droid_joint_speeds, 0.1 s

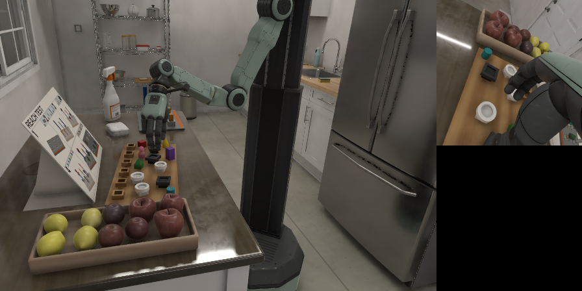R joints 38 20 98 31 -93 -45, 590 -241 1031, 3 2 -100, 96 29 3, 72, tips 20 11 149, 31 102 150, 8 102 150, -14 48 80. Torso joints 781. Base. Camera 1481 362 1462, -85 -36 -39, -40 91 4

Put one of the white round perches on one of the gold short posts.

[-0.16, -0.02, -0.40, -0.03, 0.37, -0.28, 0.37, 0.000, 0.000, 0.000, 0.000, 0.000, 0.000, 0.000, 0.000, 0.000, 0.000, 0.000, 0.000, 0.000, 0.000, 0.000, 0.00]
